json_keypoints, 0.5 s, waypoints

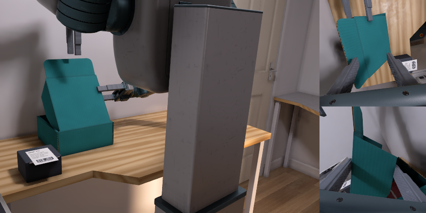R 626 -108 202, 8 100 0, 78 -6 -62, 96. L 607 2 397, -6 1 -100, -99 9 6, 68. Base. Camera -571 583 547, 71 -65 -27, -66 -75 6
{"right": {"points": [616.1, -227.7, 201.5, 580.3, -104.6, 237.7, 670.9, -111.6, 166.2]}, "left": {"points": [613.8, 0.9, 517.3, 563.2, 5.8, 400.0, 651.0, -2.2, 395.0]}, "base": [0.0, 0.0, 0.000]}

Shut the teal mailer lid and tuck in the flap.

{"right": {"points": [615.9, -228.0, 201.1, 582.0, -104.6, 235.5, 670.2, -112.2, 166.3]}, "left": {"points": [624.4, -1.5, 489.7, 573.8, 3.5, 372.4, 661.5, -4.6, 367.4]}}
